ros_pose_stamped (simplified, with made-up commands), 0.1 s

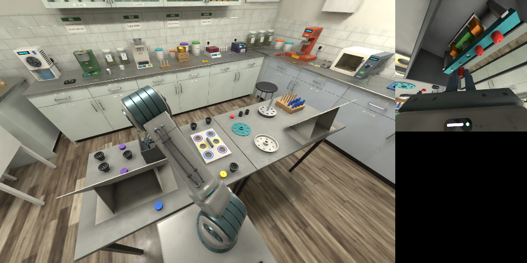R 658 56 993, 37 -38 -85, 71 70 0, 15. Base. Camera -3 116 1623, 64 -30 -71, -42 -91 0
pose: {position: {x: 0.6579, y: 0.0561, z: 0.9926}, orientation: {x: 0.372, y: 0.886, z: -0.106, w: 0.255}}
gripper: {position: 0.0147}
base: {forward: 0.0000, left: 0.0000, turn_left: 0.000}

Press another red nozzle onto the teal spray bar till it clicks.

pose: {position: {x: 0.6580, y: 0.0562, z: 0.9916}, orientation: {x: 0.372, y: 0.886, z: -0.106, w: 0.255}}
gripper: {position: 0.0068}
